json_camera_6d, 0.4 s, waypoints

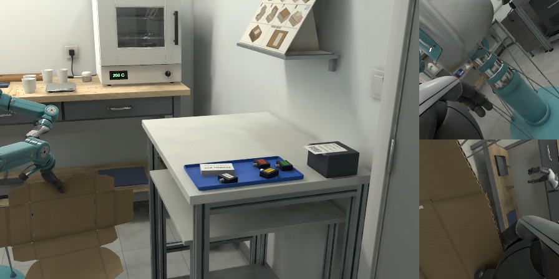R -542 181 1635, 47 79 39, -51 -13 85, 0, tips 16 38 124, 23 50 125, 6 50 125. L -830 66 2100, -8 100 1, 25 2 97, 72, tips 15 -3 125, 21 -90 125, 4 -90 125. Base. Camera 1442, 1 -95 -30
{"right": {"position": [-0.542, 0.181, 1.635], "rotation": [-0.725, 0.597, -0.343, -0.506, -0.125, 0.853], "gripper": 0.000, "thumb": [0.016, 0.038, 0.124], "index": [0.023, 0.050, 0.125], "middle": [0.006, 0.050, 0.125]}, "left": {"position": [-0.830, 0.066, 2.100], "rotation": [-0.964, -0.083, 0.251, 0.251, 0.016, 0.968], "gripper": 0.072, "thumb": [0.015, -0.003, 0.125], "index": [0.021, -0.090, 0.125], "middle": [0.004, -0.090, 0.125]}, "base": [0.000, 0.000, 0.000]}

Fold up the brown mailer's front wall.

{"right": {"position": [-0.542, 0.135, 1.620], "rotation": [-0.725, 0.597, -0.343, -0.506, -0.124, 0.853], "gripper": 0.000, "thumb": [0.017, 0.067, 0.110], "index": [0.019, 0.034, 0.117], "middle": [0.005, 0.039, 0.119]}, "left": {"position": [-0.830, 0.019, 2.085], "rotation": [-0.964, -0.083, 0.252, 0.251, 0.015, 0.968], "gripper": 0.071, "thumb": [0.015, -0.004, 0.125], "index": [0.021, -0.089, 0.126], "middle": [0.004, -0.090, 0.125]}, "base": [0.000, 0.000, 0.000]}
